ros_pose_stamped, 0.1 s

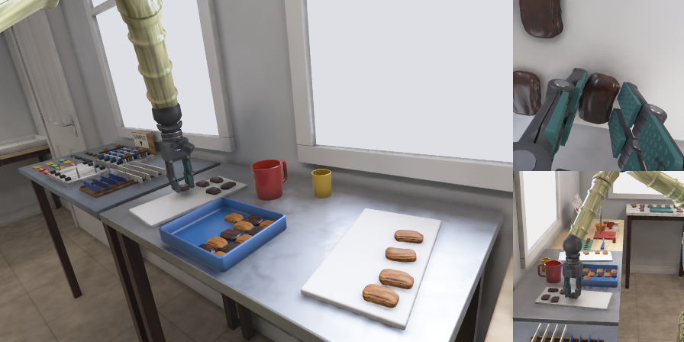R 712 163 50, 1 1 -100, -98 21 0, 35. Base. Camera 194 -710 391, 67 68 -32, 68 -73 -12
pose: {position: {x: 0.7122, y: 0.1630, z: 0.0504}, orientation: {x: -0.627, y: 0.779, z: 0.001, w: 0.005}}
gripper: {position: 0.0352}
base: {forward: 0.0000, left: 0.0000, turn_left: 0.000}

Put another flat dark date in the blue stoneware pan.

pose: {position: {x: 0.6990, y: 0.1232, z: 0.0712}, orientation: {x: -0.640, y: 0.768, z: 0.002, w: 0.005}}
gripper: {position: 0.0333}
base: {forward: 0.0001, left: 0.0000, turn_left: 0.000}
